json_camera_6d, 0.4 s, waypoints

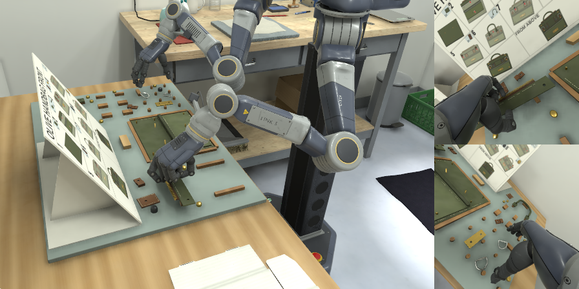R -218 -224 1358, -4 84 55, -77 32 -55, 96, tips 15 -12 123, 21 106 124, 4 106 125, -13 107 122, -28 104 102. L -108 89 949, -4 83 55, 91 -19 36, 20, tips 16 -22 107, 17 -69 108, 6 -45 62, -10 -42 56, -22 -42 51. Base. Camera 640, 4 -84 -55
{"right": {"position": [-0.218, -0.224, 1.358], "rotation": [0.632, 0.445, -0.634, -0.774, 0.322, -0.545], "gripper": 0.096, "thumb": [0.015, -0.012, 0.123], "index": [0.021, 0.106, 0.124], "middle": [0.004, 0.106, 0.125], "ring": [-0.013, 0.107, 0.122], "little": [-0.028, 0.104, 0.102]}, "left": {"position": [-0.108, 0.089, 0.949], "rotation": [-0.404, -0.521, 0.752, 0.914, -0.192, 0.358], "gripper": 0.020, "thumb": [0.016, -0.022, 0.107], "index": [0.017, -0.069, 0.108], "middle": [0.006, -0.045, 0.062], "ring": [-0.010, -0.042, 0.056], "little": [-0.022, -0.042, 0.051]}, "base": [0.000, 0.000, 0.000]}

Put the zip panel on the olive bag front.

{"right": {"position": [-0.218, -0.224, 1.358], "rotation": [0.632, 0.445, -0.635, -0.774, 0.322, -0.545], "gripper": 0.096, "thumb": [0.015, -0.012, 0.123], "index": [0.021, 0.106, 0.124], "middle": [0.004, 0.106, 0.125], "ring": [-0.013, 0.107, 0.122], "little": [-0.028, 0.104, 0.102]}, "left": {"position": [-0.178, 0.015, 1.068], "rotation": [-0.416, -0.538, 0.733, 0.907, -0.195, 0.373], "gripper": 0.005, "thumb": [0.016, -0.029, 0.105], "index": [0.018, -0.060, 0.105], "middle": [0.006, -0.045, 0.062], "ring": [-0.010, -0.042, 0.057], "little": [-0.021, -0.042, 0.051]}, "base": [0.000, 0.000, 0.000]}
